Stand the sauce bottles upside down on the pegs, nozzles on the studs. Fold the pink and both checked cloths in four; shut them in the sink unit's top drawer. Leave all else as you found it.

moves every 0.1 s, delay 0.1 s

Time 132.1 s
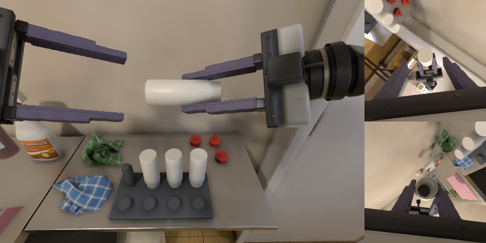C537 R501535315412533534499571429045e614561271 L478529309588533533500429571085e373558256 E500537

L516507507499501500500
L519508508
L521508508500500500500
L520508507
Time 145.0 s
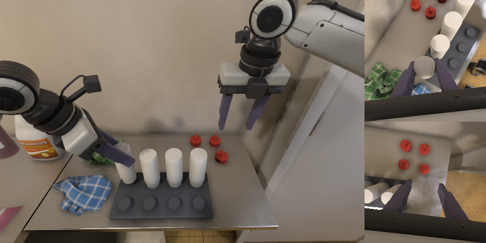C537 R535572337500599517600500499064e596528288 L462586322537588529562500422045e380559267 E500537

L500505501
L500505500500499500500
L500506500
L500506500
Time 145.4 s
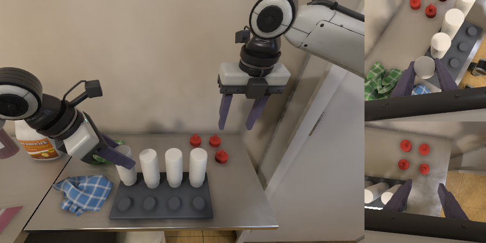C537 R535572337500599517600500499064e596528288 L463588322536588530563500422045e380560266 E500537

L500505500
L500505500500499500500
L500506500
L500504500
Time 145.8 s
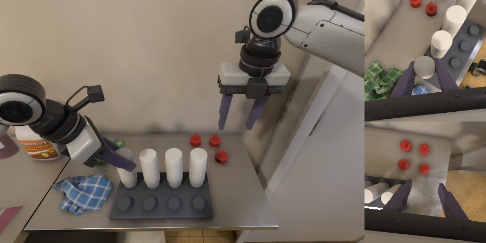C537 R535572337500599517600500499064e596528288 L463591322536588530563500423045e380561265 E500537

L500502500
hold
hold
R500500500 L500501500500500500510
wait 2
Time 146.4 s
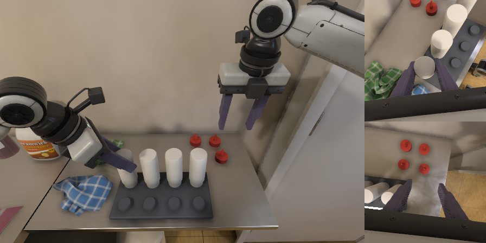C537 R535572337500599517600500499064e596528288 L462591322536588530563500423055e380561265 E500537

hold
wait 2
L500497500
L500494500
L500488500
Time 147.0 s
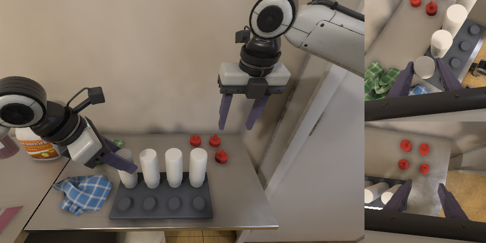C537 R535572337500599517600500499064e596528288 L462590322536588530563500423055e380560265 E500537

L500483500
L500477500
L499473501500499500500
R500502501 L496474500499497500500
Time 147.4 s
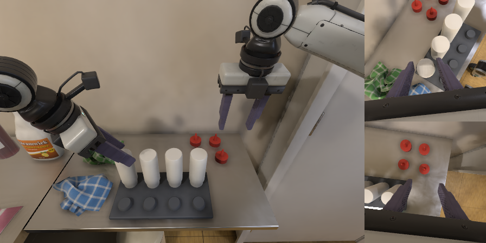C537 R535572337500599517600500499064e596528288 L462579322536588530564500423055e381557268 E500537

R500505502 L491477500499495500500
R499510504 L486483501500492500500
R499514506 L482489501499489501500
R498519508 L478495500499487501500
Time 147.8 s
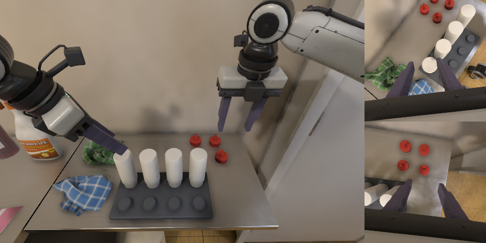C537 R535576338500599517600500499064e596530288 L457573322532589533573500431055e380552268 E500537

R499523510 L474499501499485500500
R499526511 L471503500499483500500
R498527511 L471504500499482501500
R498527510 L471503500499482501500
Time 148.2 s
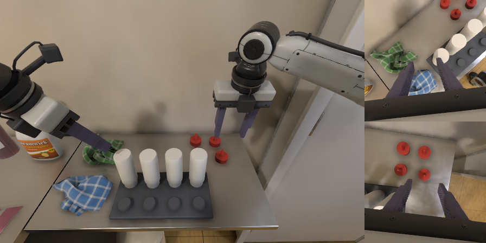C537 R535587343500599517600500499064e595535289 L444573322522589539587499452055e375551262 E500537

R499526509 L470503500499483501500
R499525507501500500500 L470503500499483501500
R499523505 L471503500499483500500
R500522503e500506500 L473503500499484500500
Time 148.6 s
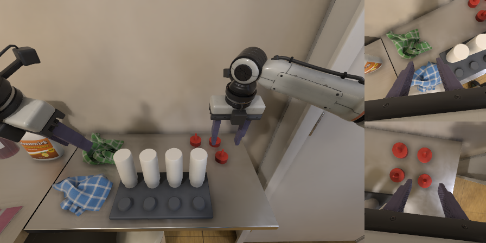C537 R534599346500599517600500499064e594541290 L430575322510590542598499479055e370549255 E500537

R500521501 L475503499499485501500
R500519500 L479503499499487501500
R500519500 L484503500499490501500
R500519500 L488501500500493501500
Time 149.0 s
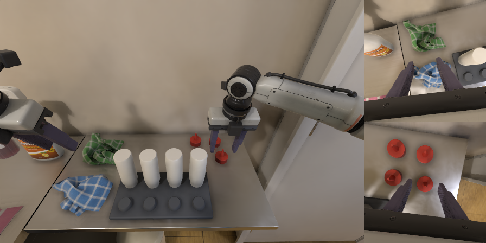C537 R534607347500598517600500499064e594544290 L422576322502591542600500496055e369548252 E500537

R500517500 L493500500500496500500
R500514500 L497500500
R500511500
R500508500
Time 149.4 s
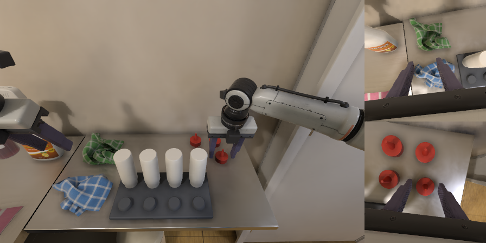C537 R534614347500598517600500499064e594547289 L420576322500591542600500499055e368548250 E500537

R500504500
R500502500
hold
hold
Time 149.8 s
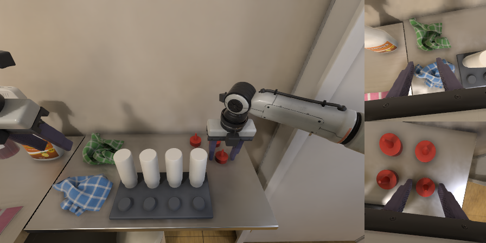C537 R534615347500598517600500499064e594548289 L420576322500591542600500499055e368548251 E500537

hold
R500499500500500500496
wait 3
R500500500500500500496
hold
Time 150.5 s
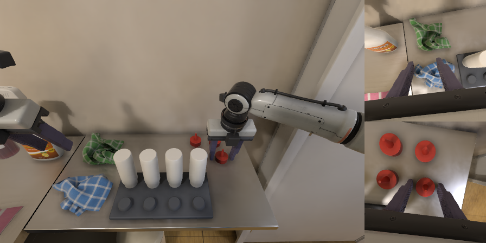C537 R534614347500598517600500499055e594548289 L420576322500591542600500499055e368548251 E500537

R500500500500500500496
hold
R500500500500500500496
hold
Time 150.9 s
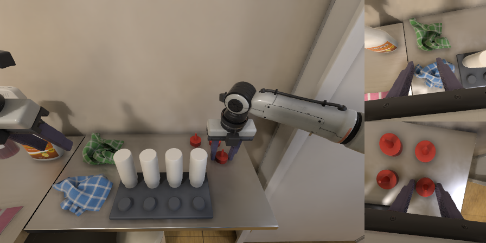C537 R534614347500598517600500499047e594548289 L420576322500591542600500499055e368548251 E500537

R500500500500500500496
hold
R500500500500500500496
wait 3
R500496500 L498500497
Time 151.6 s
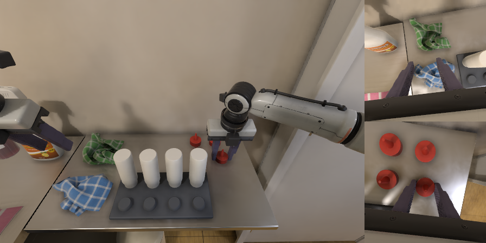C537 R534615347500598517600500499044e594548289 L420576322500591542600500499055e368548251 E500537

R500491500 L494499494
R500482500 L489499490
R500475500 L484499486
R500467500 L478498481
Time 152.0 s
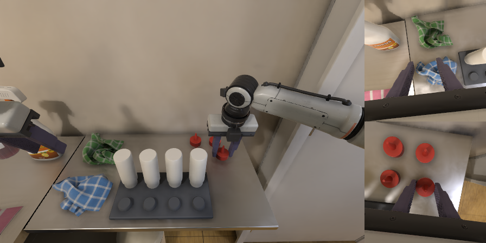C537 R534607347500598518600500499044e594545290 L415576318500591542600500499055e365545243 E500537

R500461500 L474496477
R500458499 L473496475
R499457499e497476501 L474497476
R499458499 L477498480
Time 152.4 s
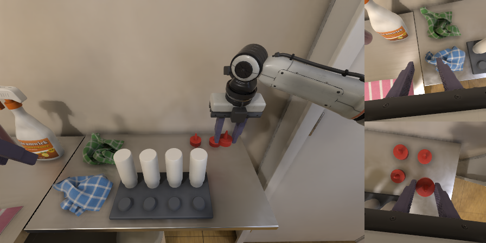C537 R534589346500598518600500499044e593536290 L404574308500591542600500499055e362534221 E500537

R497460499 L482499484
R491466496 L487499489
R485474491 L492499493
R478483486
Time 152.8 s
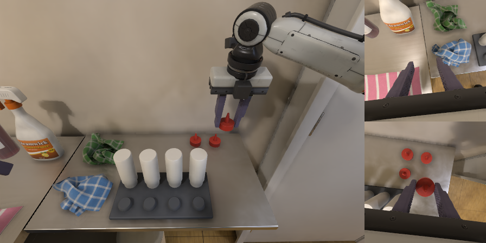C537 R530574344500598518600500499044e589528291 L398574302500591542600500499055e363528209 E500537

R472490481
R467496479
R464499477 L499500500
R462500476e479494505
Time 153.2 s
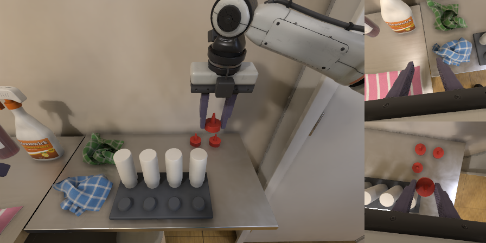C537 R516571335500598518600500499044e581527294 L398574302500591542600500499055e363528209 E500537

R462501476e477484503
R463501476e477485502
R463500476e474492503
R463501476e471495503
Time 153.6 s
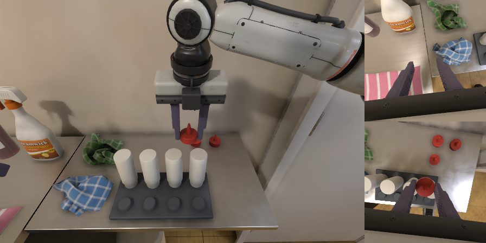C537 R500572324501598518600500499044e570521295 L398574302500591542600500499055e363528209 E500537

R463501476
R463500476 L500500500
R463500476
R463501476
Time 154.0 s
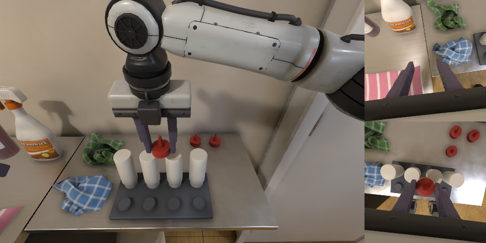C537 R483572314501598517600500499044e556520295 L398574302500591542600500499055e363528209 E500537

R463501476
R465502477
R468504479
R473510484
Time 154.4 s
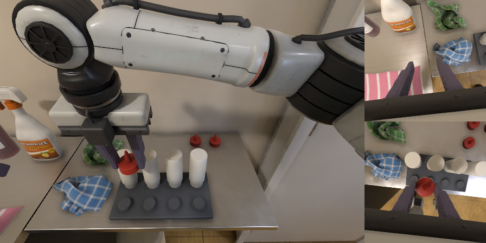C537 R468573304501598517600500499044e541519293 L398574302500591542600500499055e363528209 E500537

R480516490e482504496
R488523496e490507499
R494528500 Le499504500
R497532503
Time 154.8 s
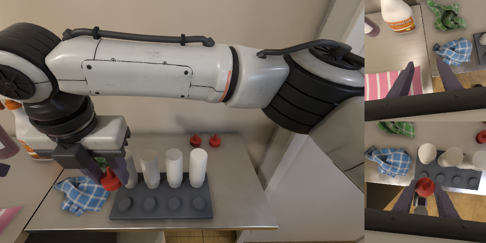C537 R461583301501598517600500499044e536523292 L398574302500591542600500499055e363528209 E500537

R499533504
R500532504
R501529504
R500526504
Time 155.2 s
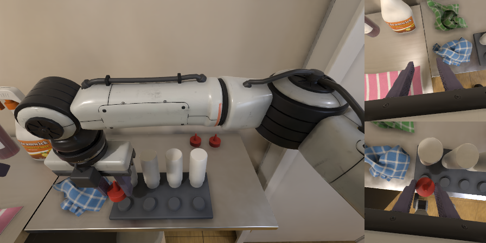C537 R461597303500598517600500499044e536531294 L398574302500591542600500499055e363529209 E500537

R500523504
R500519503
R500514502
R500509502
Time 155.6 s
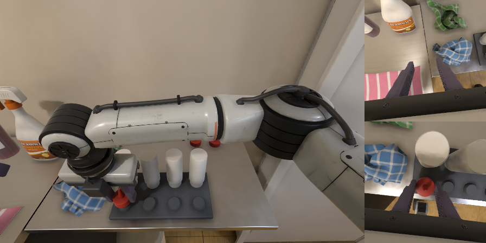C537 R461605304500598517600500499044e536535294 L398574302500591542600500499055e363529209 E500537

R500505501
hold
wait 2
R500501500
R500502500
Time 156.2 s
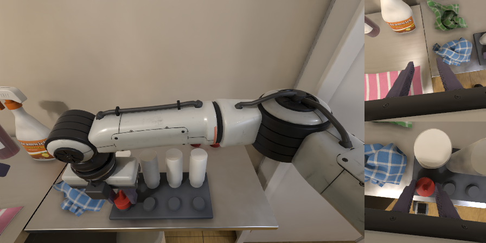C537 R461607304500598517600500499044e536536294 L398574302500591542600500499055e363529209 E500537

R500504500
R500505500
R500506500
R500506500
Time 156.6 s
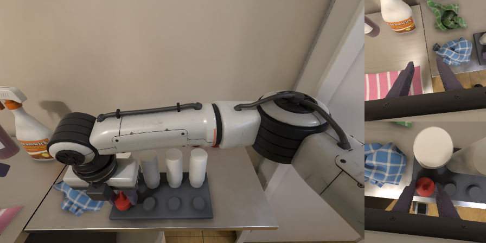C537 R461609304500598517600500499044e536537294 L398574302500591542600500499055e363529209 E500537

R500505500
R500505500
R500505500
R500504500
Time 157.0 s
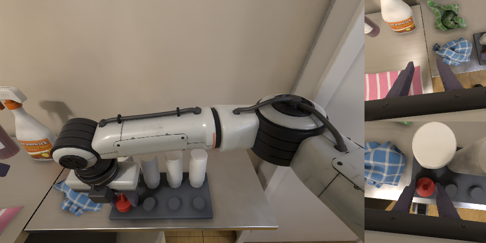C537 R461611305500598517600500499044e536539294 L398574302500591542600500499055e363529209 E500537

R500503500
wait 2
R501501500500500500510
R501501500500500500508
hold
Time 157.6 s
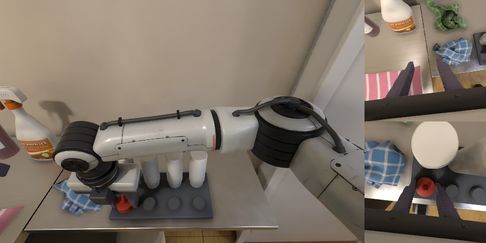C537 R461612305500598517600500499044e536539294 L398574302500591542600500499055e363529209 E500537

hold
hold
hold
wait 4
R499496499
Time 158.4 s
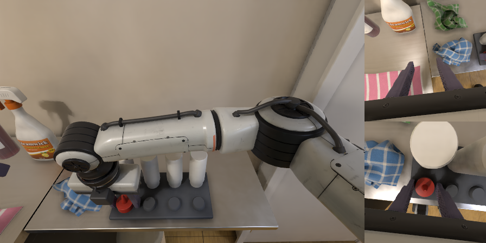C537 R461612304500598517600500499052e536539294 L398574302500591542600500499055e363529209 E500537

R499490499
R500482499
R500475499
R500467499
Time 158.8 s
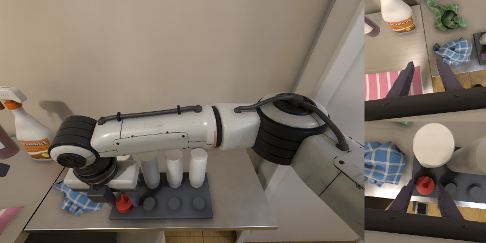C537 R461606304500598517600500499052e536535294 L398574302500591542600500499055e363529209 E500537

R500462499
R500458499
R500457499
R503461500
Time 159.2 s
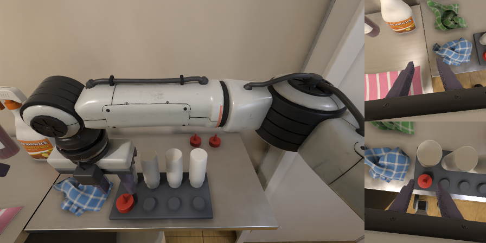C537 R461589304500598518600500499052e536527293 L398574302500591542600500499055e363529209 E500537

R507466504
R513474511
R518482517500500499503
R523490523
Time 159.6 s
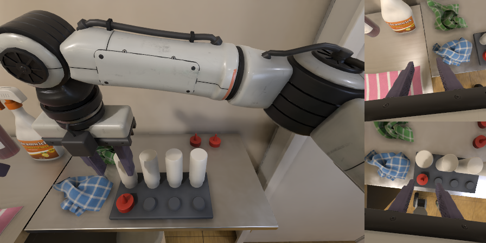C537 R465575307500598517600500499052e540522293 L398574302500591542600500499055e363529209 E500537

R528496527500500500504
R531499529
R532500530e528500504
R532500530
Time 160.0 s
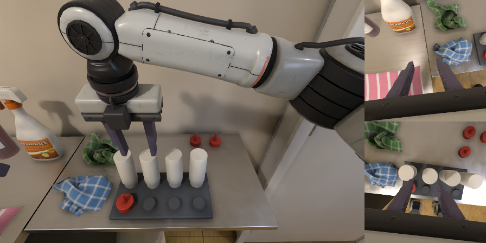C537 R478573319500598517600500500056e552522296 L398574302500591542600500499055e363529209 E500537

R532500530500500500503
R532500530
R531500530
R531500531
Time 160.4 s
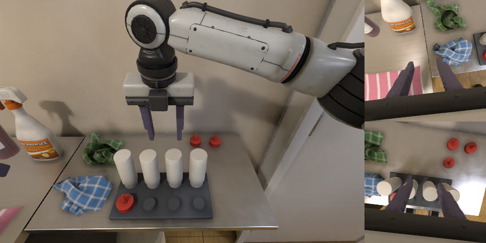C537 R494573334500599517600500500059e563524296 L398574302500591542600500499055e363529209 E500537

R531501530
R530503528
R527505525501500499503
R521511519
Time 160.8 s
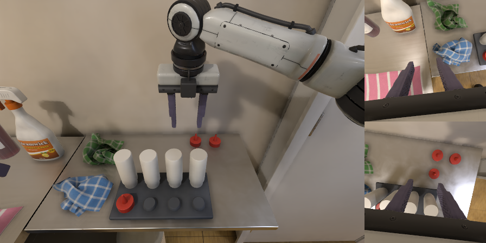C537 R507575346500598517600500500059e569526296 L398574302500591542600500499055e363529209 E500537

R515518513500500500500e509506500
R509525507
R504529502
R501533499
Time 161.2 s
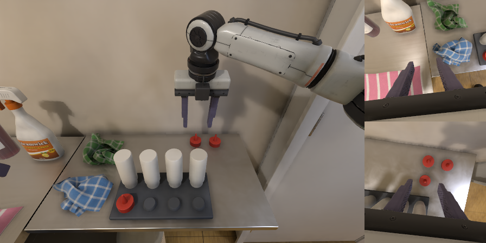C537 R511583350500599517600500500062e573530296 L398574302500591542600500499055e363529209 E500537

R500533498
R500533498
R500533498
R500530498
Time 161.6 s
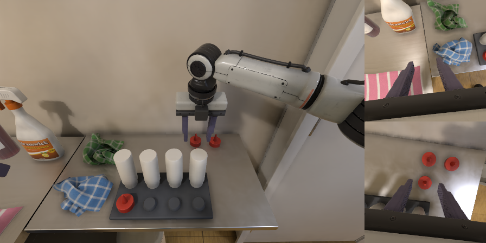C537 R512598349500599517600500500062e574538296 L398574302500591542600500499055e363529209 E500537

R500526499
R500523500
R500521499e500506500
R500516500
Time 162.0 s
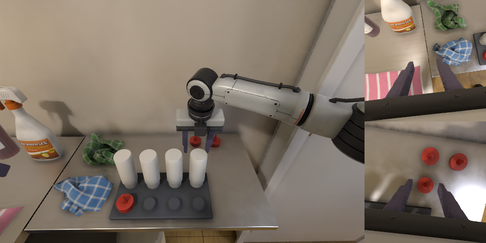C537 R512610348500599517600500500062e575543296 L398574302500591542600500499055e363529209 E500537

R500512500
R500508500
R500505500
R500502500
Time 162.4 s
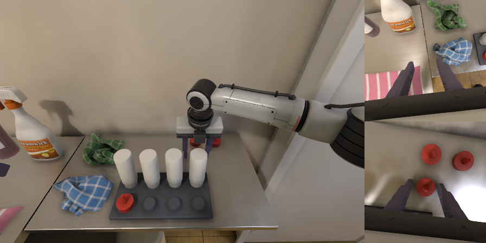C537 R512614348500598517600500500062e575545296 L398574302500591542600500499055e363529209 E500537

hold
hold
R500500500500500500496
hold
hold
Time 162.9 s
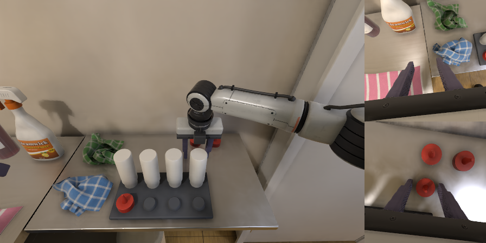C537 R512614348500598517600500500058e575545296 L398574302500591542600500499055e363529209 E500537

R500500500500500500496
hold
R500500500500500500496
hold
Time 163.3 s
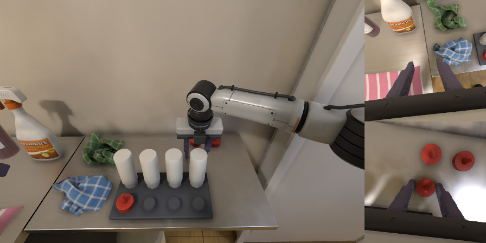C537 R512614348500598517600500500050e575545296 L398574302500591542600500499055e363529209 E500537

R500500500500500500496
hold
R500500500500500500496
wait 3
R500500500500500500496
hold
hold
R500496500
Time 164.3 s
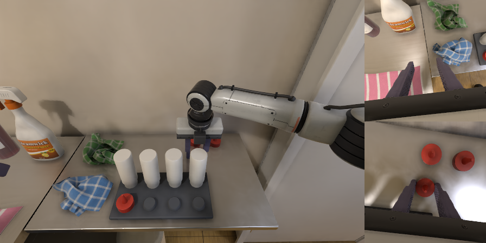C537 R512614348500598517600500500045e575545296 L398574302500591542600500499055e363529209 E500537

R500490500
R500482500
R500474500
R500466500
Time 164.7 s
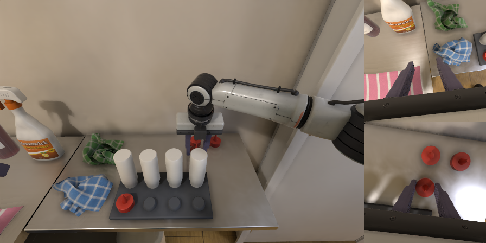C537 R512605348500598518600500500045e575541296 L398574302500591542600500499055e363529209 E500537

R500460500
R500456500
R499456499
R499457498e495477499
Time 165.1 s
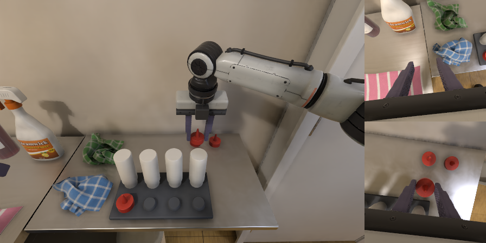C537 R512588348500598518600500500045e574533296 L398574302500591542600500499055e363529209 E500537

R497460497e494476498
R493467491
R489475485
R484484478
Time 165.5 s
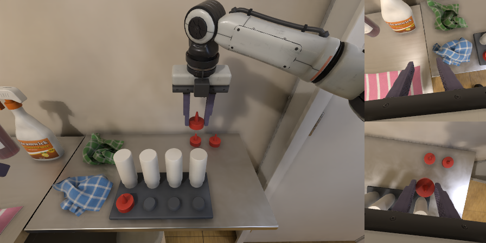C537 R509573344500598518600500500045e572524295 L398574302500591542600500499055e363529209 E500537

R480491471
R477497466
R475500464
R474501463
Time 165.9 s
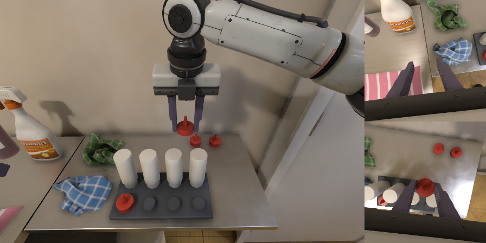C537 R499571330500598518600500500045e568523296 L398574302500591542600500499055e363529209 E500537

R474501464e485494500
R474500464
R474501464
R475502464
